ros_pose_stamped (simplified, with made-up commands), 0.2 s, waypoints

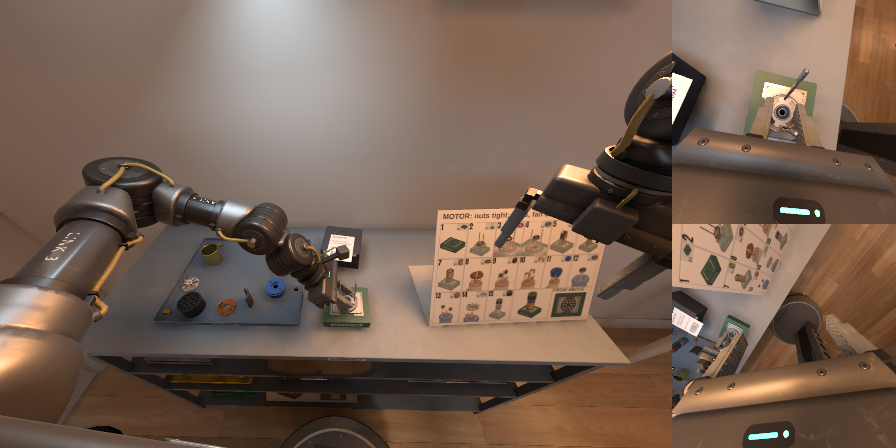R 359 -267 340, 0 0 -100, -64 -77 0, 110. L 431 12 62, 5 -60 -80, -100 -9 0, 29. Base. Camera 133 9 588, 73 8 -67, 11 -99 0
right_pose: {position: {x: 0.3590, y: -0.2672, z: 0.3397}, orientation: {x: -0.941, y: 0.337, z: 0.000, w: 0.000}}
right_gripper: {position: 0.1100}
left_pose: {position: {x: 0.4311, y: 0.0118, z: 0.0616}, orientation: {x: 0.699, y: -0.641, z: 0.234, w: 0.214}}
left_gripper: {position: 0.0292}
base: {forward: 0.0000, left: 0.0000, turn_left: 0.000}

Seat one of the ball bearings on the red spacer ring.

right_pose: {position: {x: 0.3593, y: -0.2671, z: 0.3389}, orientation: {x: -0.941, y: 0.337, z: 0.000, w: 0.000}}
left_pose: {position: {x: 0.4314, y: 0.0119, z: 0.0679}, orientation: {x: 0.700, y: -0.641, z: 0.232, w: 0.213}}
left_gripper: {position: 0.0294}
